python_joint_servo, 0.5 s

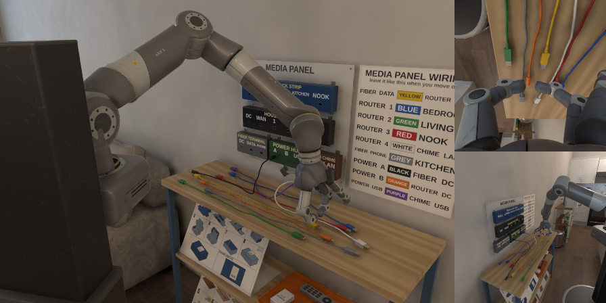R joints 17 62 -49 99 -111 -46 130, 377 -496 59, -6 -17 -98, 87 -50 3, 16, tips 0 -21 158, 30 125 157, 0 19 160, -30 124 157. Torso joints 807. Base. Camera -561 -465 582, 92 23 -33, 23 -97 -3
arm.servo_j([0.305, 1.083, -0.857, 1.734, -1.934, -0.810, 2.263])
arm.gripper.move(0.016)
arm.move_thumb(0.000, -0.021, 0.158)
arm.move_index(0.030, 0.125, 0.157)
arm.move_middle(0.000, 0.019, 0.160)
arm.move_ring(-0.030, 0.124, 0.157)
torso.move(0.807)
base.move(0.000, 0.000, 0.000)

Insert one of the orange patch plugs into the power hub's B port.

arm.servo_j([0.313, 1.098, -0.844, 1.732, -1.920, -0.792, 2.242])
arm.move_thumb(0.000, -0.020, 0.158)
